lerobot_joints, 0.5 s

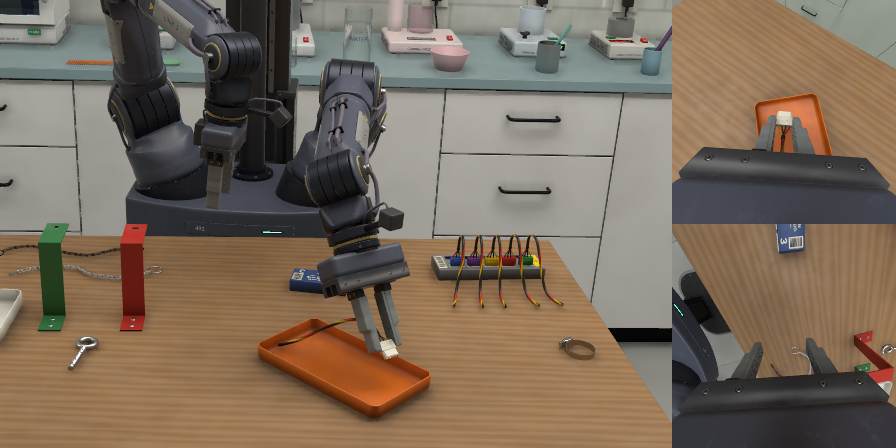R joints -31 39 6 80 -24 78 -39, 461 -5 136, -1 -9 -100, 99 -12 0, 62. L joints -9 69 -19 31 -26 56 46, 788 254 66, 47 32 -82, 56 -83 0, 22. Torso joints 427. Camera 1960 191 714, -92 -1 -38, -2 100 4
{"right_j1.pos": -30.6, "right_j2.pos": 38.7, "right_j3.pos": 5.8, "right_j4.pos": 80.1, "right_j5.pos": -24.2, "right_j6.pos": 78.4, "right_j7.pos": -39.0, "right_grip.pos": 56, "left_j1.pos": -9.4, "left_j2.pos": 68.7, "left_j3.pos": -19.4, "left_j4.pos": 30.6, "left_j5.pos": -26.3, "left_j6.pos": 55.6, "left_j7.pos": 45.7, "left_grip.pos": 20, "t1.pos": 427.0}

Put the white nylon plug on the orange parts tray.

{"right_j1.pos": -30.6, "right_j2.pos": 38.7, "right_j3.pos": 5.8, "right_j4.pos": 80.1, "right_j5.pos": -24.2, "right_j6.pos": 78.3, "right_j7.pos": -39.0, "right_grip.pos": 56, "left_j1.pos": -6.9, "left_j2.pos": 73.7, "left_j3.pos": -19.3, "left_j4.pos": 27.4, "left_j5.pos": -26.1, "left_j6.pos": 53.1, "left_j7.pos": 45.9, "left_grip.pos": 0, "t1.pos": 427.0}
